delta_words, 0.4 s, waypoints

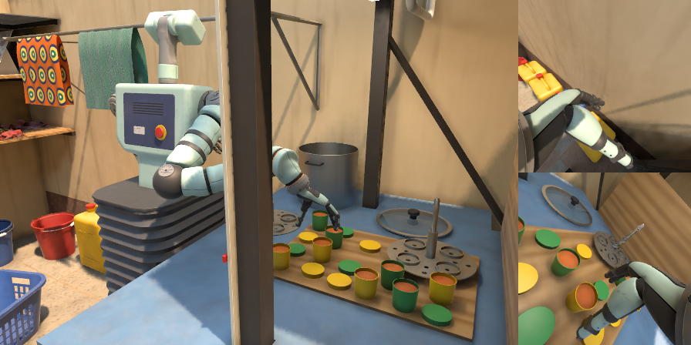R 148 423 913, 0 100 0, 99 0 -17, 81, tips 13 -10 103, 18 89 104, 3 90 105. L -167 369 1625, 71 70 9, 45 -36 -82, 81, tips 13 10 103, 18 -89 104, 3 -90 105. Base. Camera 1298, -1 29 96, 100 2 0

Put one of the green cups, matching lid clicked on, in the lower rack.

R right 78 down 19 near 59 tipaway 0t500500500i500500500m500500500 L left 1 up 1 near 1 tipaway 0t500500500 B500500500
